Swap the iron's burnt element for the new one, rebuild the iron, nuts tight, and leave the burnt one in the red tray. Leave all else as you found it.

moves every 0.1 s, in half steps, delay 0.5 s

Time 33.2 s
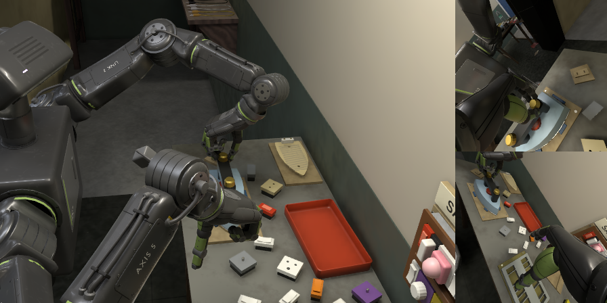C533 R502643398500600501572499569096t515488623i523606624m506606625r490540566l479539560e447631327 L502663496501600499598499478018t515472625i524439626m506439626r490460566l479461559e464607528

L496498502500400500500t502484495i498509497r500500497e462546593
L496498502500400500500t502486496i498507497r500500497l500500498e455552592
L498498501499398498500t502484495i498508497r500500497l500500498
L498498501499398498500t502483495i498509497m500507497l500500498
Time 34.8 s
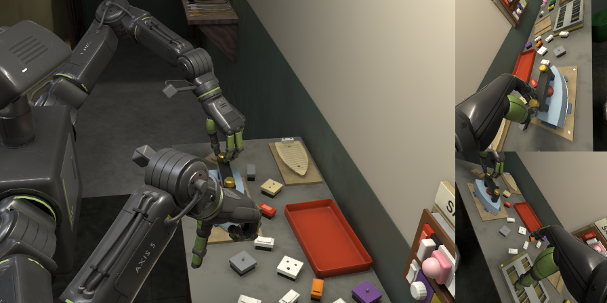C533 R502643398500600501572500569096t515488623i523606624m506606625r490540566l479539560e447631327 L502663497501600500416501554015t515469625i524439625m506438625r490458556l478458551e429602565

L501498502500400500500
L501498502500398500500
L501498502500398500500e540468397
L501498502501398502500
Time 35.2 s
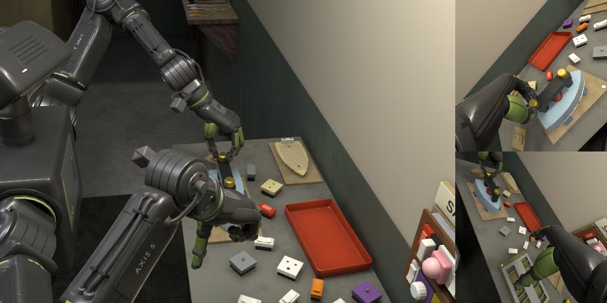C533 R502643398500600501572500569096t515488623i523606624m506606625r490540566l479539560e447631327 L502663497501600500400501495015t515468625i524438626m506438625r490457556l478458551e431593555

L501498502500400500500e556516438
L501498502498400501500e565538463
L500498504498398501500
L499498503500398500500
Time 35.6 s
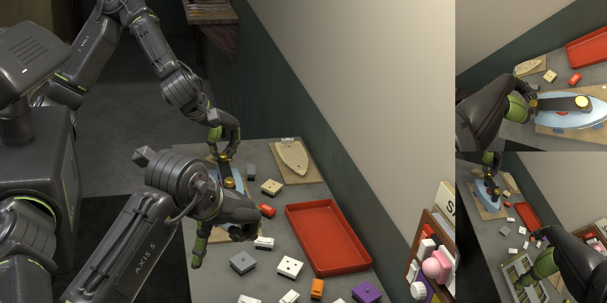C533 R502643398500600501572499569096t515488623i523606624m506606625r490540566l479539560e447631327 L502663496502600500431501428015t515469625i524439626m506438625r490457556l478458551e441586536

L498498501500404500500
L497498503498410501500
L497498503498428501500
L496498502500450500500e508508483
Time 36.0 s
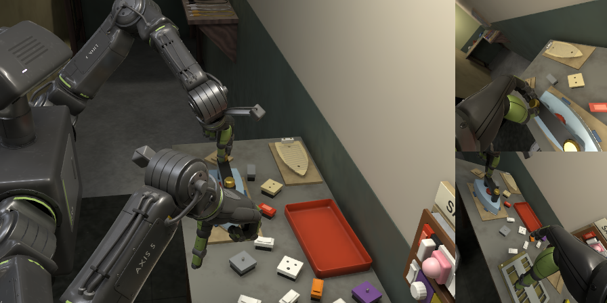C533 R502643399500600500572500569096t515488623i523606624m506606625r490540566l479539560e447631327 L502663496501600499500499400015t515469625i524439625m506438625r490457556l478458551e453591525

L496496502500472500500e500496480
L496492502
L498492501498498501500
L499492503
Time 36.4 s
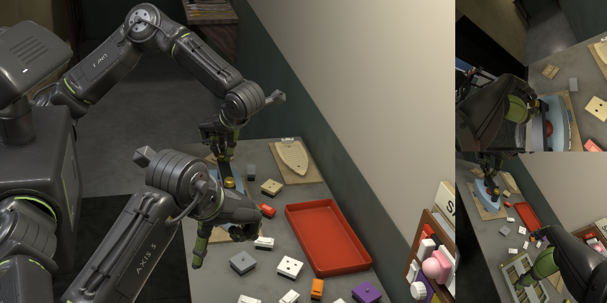C533 R503643398500600501572500569096t515488623i523606624m506606625r490540566l479539560e447631327 L502663496501600499557498418015t515469625i524439625m506438625r490457556l478458551e458595520

hold
hold
L496486502501510497500t500492498i499505499m500504499
L497480503499524498500t500501500i500501500m500501500
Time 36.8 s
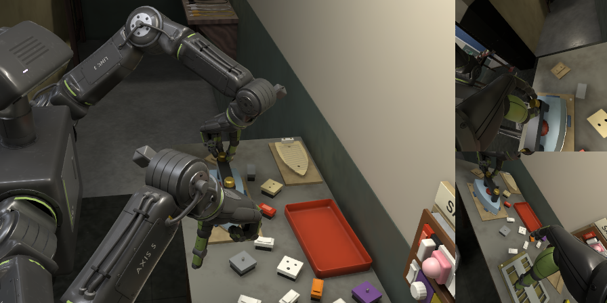C533 R502643398500600501572500569096t515488623i523606624m506606625r490540566l479539560e447631327 L502663496501600499571499430015t515469625i524439626m506438625r490457556l478458551e459596517

L496480502500542500500t500502500i500498500m500498500
L498488501500558500500t500504500i500495500m500496500e481480502
L498496501500576500500t500510500i500488500m500489500r500502502l500501502
L498498501500590500500r500501504l500501503
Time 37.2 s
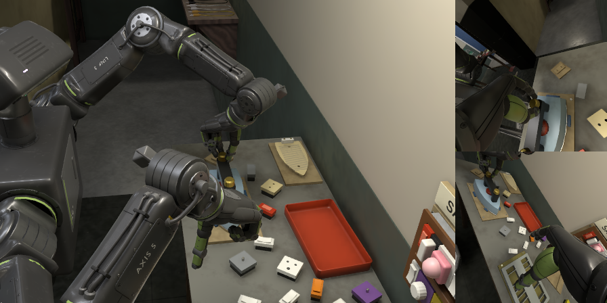C533 R503643398500600501572500569096t515488623i523606624m506606625r490540566l479539560e447631327 L502662496501600499570499429015t515469625i524439626m506438625r490457556l478458551e459596517

L497498503500596500500i500494500r500502507l501502506
L497500503500596500500e464484553
L498500501497596499500r500500504l500500503
L498500501497596499500r500500502l500500502
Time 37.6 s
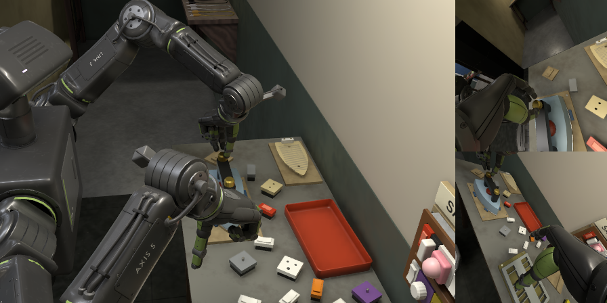C533 R502643398500600501572499569096t515488623i523606624m506606625r490540566l479539560e447631327 L502659496501600499541499409022t515472625i524435626m506435625r490457556l478458551e455592518

L498500501500598500500r500500502l500500502e461514580
L498500501500598500500
L498500501499598498500t500499500r500500501
L498500501497598499500r500501501e463548590
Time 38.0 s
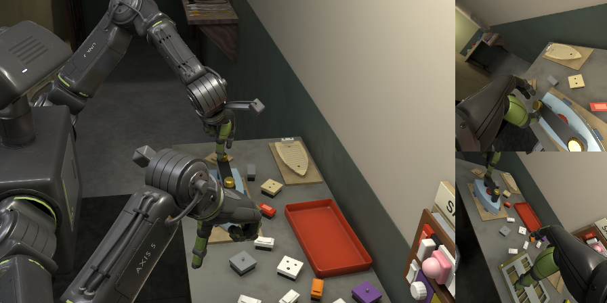C533 R502643398500600501572500569096t515488623i523606624m506606625r490540566l479539560e447631327 L502659496501600499469500405037t515479625i524427626m506427625r490459563l479461557e448588528

L497500503498596501500
L499498503500596500500
L498500501499594498500
L501500502499590498500e498576549
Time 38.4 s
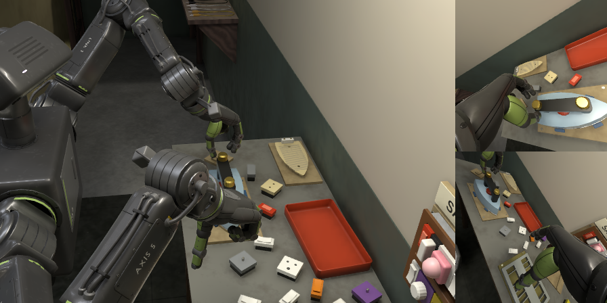C533 R502643398500600501572499569096t515488623i523606624m506606625r490540566l479539560e447631327 L502659496501600499409500459037t515479625i524427626m506427625r490459565l478460559e438594551

L501500502499590498500e519594538
L501500502500592500500e537604525
L500500504500596500500
L500500504500598500500
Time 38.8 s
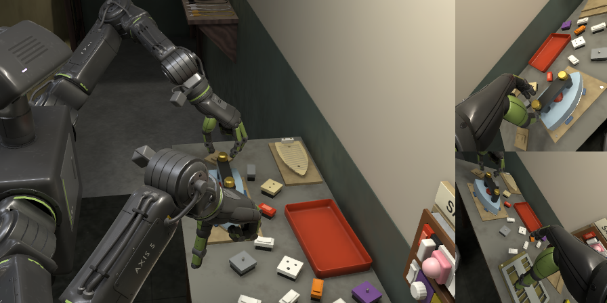C533 R502643398500600501572499569096t515488623i523606624m506606625r490540566l479539560e447631327 L502659496500600500405500530036t515479625i524427626m506427625r490460566l478460559e433608567

L498498501499600498500
L499498498499598498500
L499500498499598498500
L498500501500598500500
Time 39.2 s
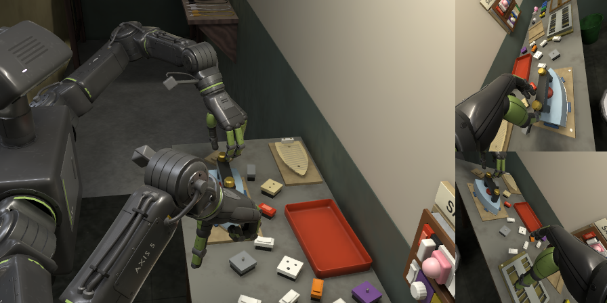C533 R502643399500600501572499569096t515488623i523606624m506606625r490540566l479539560e447631327 L502660497500600499446500584036t515478625i524427626m506427625r490460566l478460559e439627572

L498500501502598499500e562494431
L498500501502598499500
L498496501501590497500e548488431
L498498501501576497500e532468442
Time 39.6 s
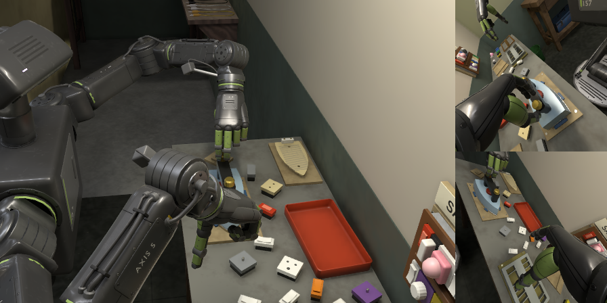C533 R502643399500600501572500569096t515488623i523606624m506606625r490540566l479539560e447631327 L502660496500600499509501600036t515478625i524427626m506427625r490460566l478460559e448632567

L498498501502570499500e511426445
L498500501500568500500e499398437
L499498503499568498500e491396430
L497498503499570498500e489410424
